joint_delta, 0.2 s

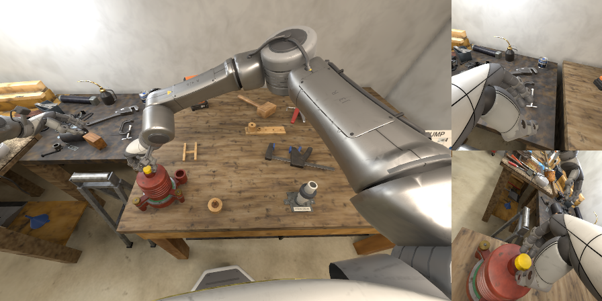R joints 98 18 -95 86 -98 35 -150, 501 221 209, 0 -1 -100, 39 92 -1, 31, tips 15 27 134, 26 74 135, 7 74 136, -10 44 71. L joints 41 81 -58 70 -50 25 -171, 717 510 241, 27 -58 -76, -91 -42 0, 31, tips 15 -27 134, 25 -74 135, 7 -74 135, -11 -44 71. Torso joints 894. Base. Camera 134 -6 690, 65 -9 -76, -14 -99 0

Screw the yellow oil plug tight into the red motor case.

R500500500499500500501491t501504500i500495500m500494500r500500500 Lt500500500i500500500m501500500r500500499 B500500500
